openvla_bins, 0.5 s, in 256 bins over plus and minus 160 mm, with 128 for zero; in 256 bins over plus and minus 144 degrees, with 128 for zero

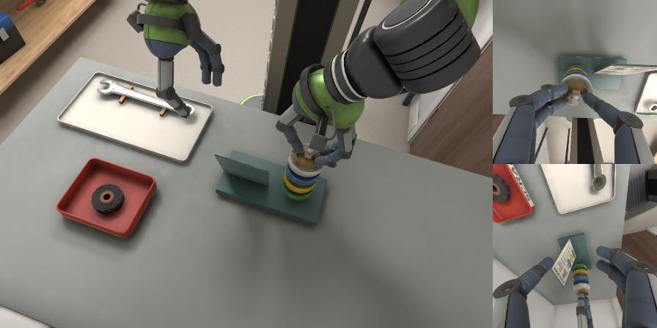R -79 -117 553, 21 63 75, 48 -73 49, 63, tips 0 -41 146, 12 40 146, -12 39 146. L 101 -22 532, -3 54 84, -93 -34 18, 23, tips 0 21 144, 12 -19 146, -12 -20 146. Base. Camera 596, 5 -53 -85

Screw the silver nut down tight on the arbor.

128 128 128 128 128 128 129 128 128 128 128 128 128 128 128 128 128 129 127 130 103 89 30 128 124 128 128 131 129 128 132 128 128 128 128
